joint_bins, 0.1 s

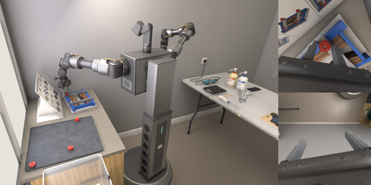R joints -11 122 9 121 -69 24 132, 364 -504 299, 0 0 -100, 0 100 0, 110. L joints 93 32 -125 52 -64 22 -40, 633 446 81, 0 0 -100, 44 -90 0, 42. Torso joints 760. Base. Camera -939 873 869, 69 -57 -45, -62 -78 4

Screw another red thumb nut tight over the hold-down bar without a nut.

128 128 128 128 128 128 128 255 132 130 129 132 124 127 129 97 128 128 128 128
